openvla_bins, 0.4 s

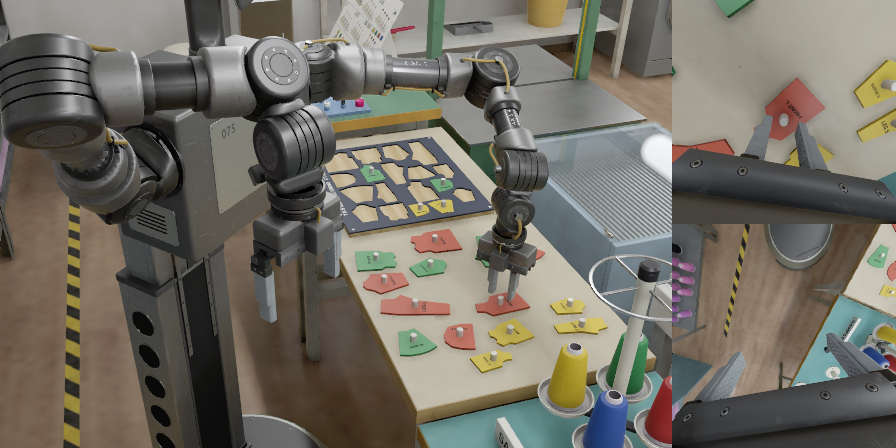R -45 82 988, 1 84 54, 65 -42 64, 110. L 349 139 1621, 1 85 53, 80 31 -51, 32. Base. Camera 1033, -1 -84 -54

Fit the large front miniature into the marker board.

128 128 128 128 128 128 255 128 139 135 128 128 128 75 128 128 128
